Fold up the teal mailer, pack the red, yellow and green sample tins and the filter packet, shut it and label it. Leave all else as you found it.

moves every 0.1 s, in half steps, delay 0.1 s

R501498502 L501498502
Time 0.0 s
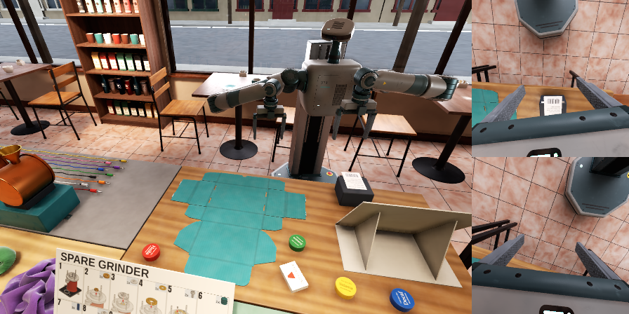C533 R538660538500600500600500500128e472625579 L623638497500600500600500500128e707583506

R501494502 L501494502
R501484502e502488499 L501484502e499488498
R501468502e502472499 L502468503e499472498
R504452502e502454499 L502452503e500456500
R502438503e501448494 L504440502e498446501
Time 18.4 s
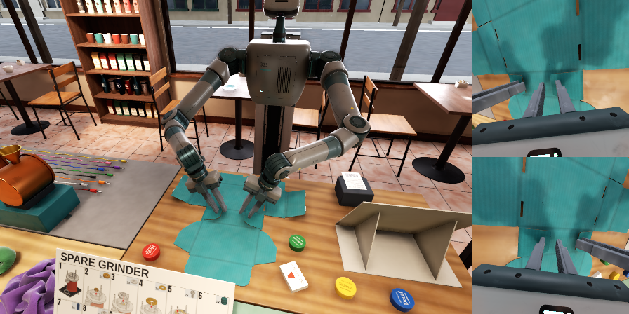C533 R481679429539592492590461481027e426623516 L504679424461592508590540481027e605608460

R481394508506500531500 L520394500494500471500e465406478
R485420507505500524500 L518422499495500476500
L512460500
R498488502 L506488501
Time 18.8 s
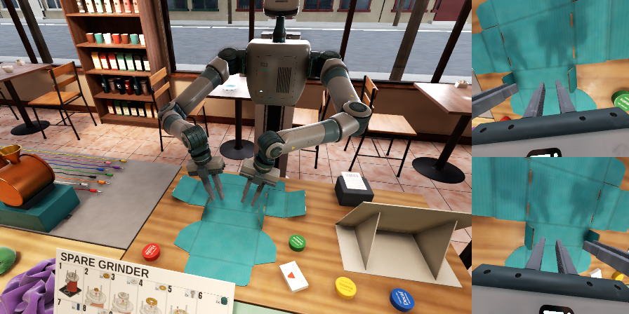C533 R478664430524597494595476480027e426613510 L507663424476597505595525480027e601593457

hold
hold
hold
R503492526499500496500 L511492526495518497500
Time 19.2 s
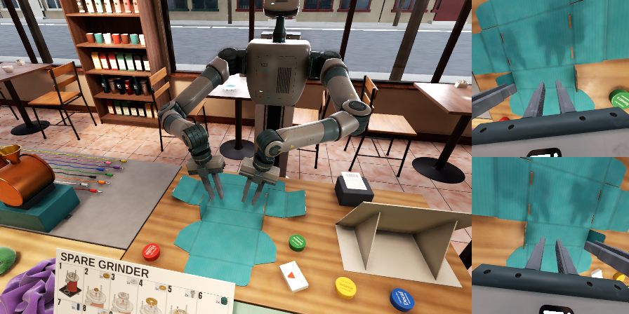C533 R478663430523597495595476480027e426612509 L507663424477597505595524480027e600592456

R506488550498500492494 L522486553488538492506
R513498579497500486500 L533482587483564487500
R528518590496500480488 L540480610480582483520
R545552575495500474500e475568570 L538490623480594483500e516476497
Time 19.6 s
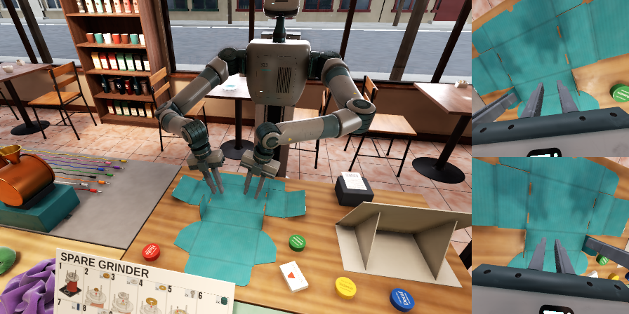C533 R479663439528596494594471480008e421614515 L510661434483598503588517455046e603590456

R556580546495500473493 L533502628483600485515e506480497
R556586524497500474500 L525516630485602487500
R547572509496500480500 L519524629487602486513
R530544506498500488500 L515528631489604488500
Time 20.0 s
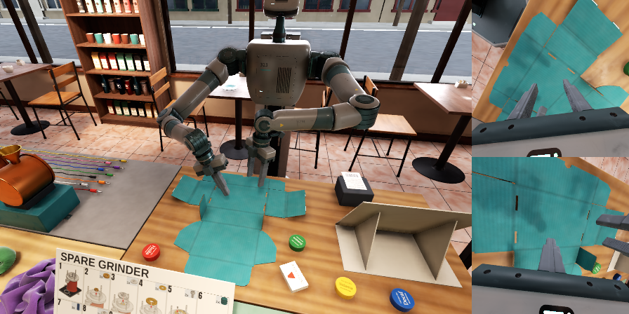C533 R488675447542590491588457481000e418626526 L515662455492600499548503412076e606586455

L513530628491600487523
L512526612494588489500
L509522588496568491500e462502503
L506512554499542494500e478496500
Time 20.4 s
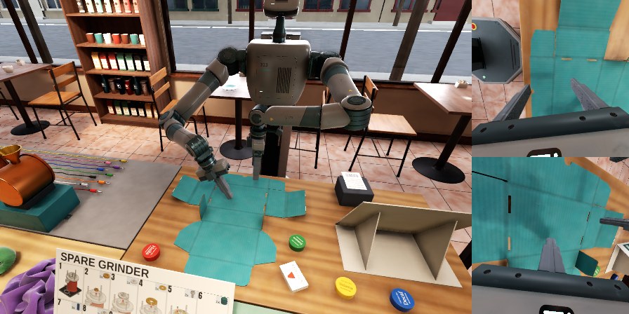C533 R490679447545589490587454482000e419630528 L517667476498600496492495400099e600587456

hold
hold
L503498504
L503498504500500500500
hold
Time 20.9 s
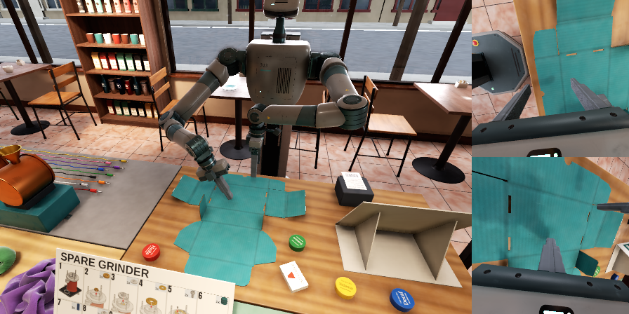C533 R490679447545589490587454482000e419630528 L518668481499600496479495402099e597587456

R502502500 L502504502
R502514498 L501528496
R503530495500500498500 L502554491
R503546495 L502574491
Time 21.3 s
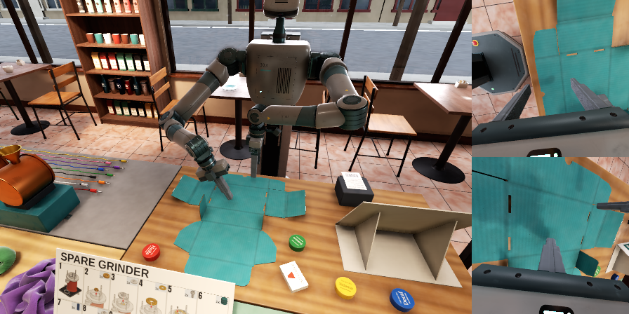C533 R490680447545589490587454481000e419630528 L518669481499600496479495402099e597587456

R504552497 L501576496
R502538502 L502564498
R500534502 L501550496
R501532504 L500530488
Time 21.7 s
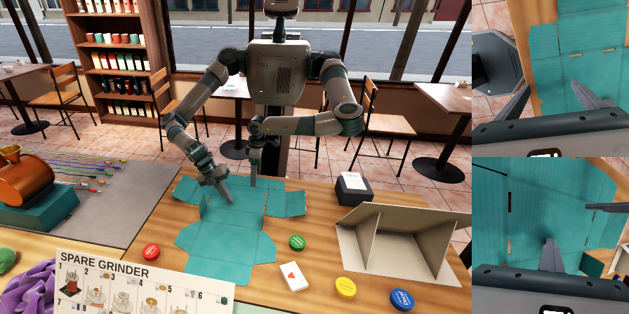C533 R490685446547588490586452482000e421632529 L518682480499600496479495402099e597596457

R502532508 L496514480
R504532509 L495504476
R504532511 L495500473
L496496478
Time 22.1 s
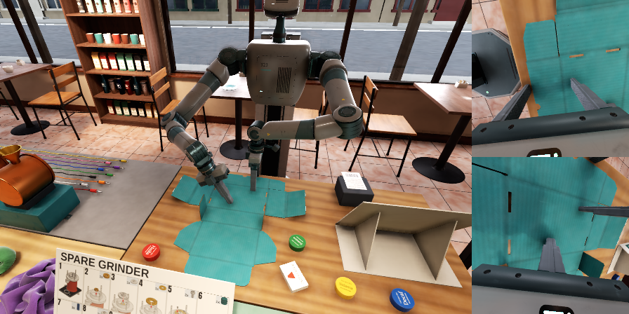C533 R490685446547587489586451482000e420632529 L517686478499600496479496402100e597598458

L499488482
L498476480496500501500
L498464480
L495454476
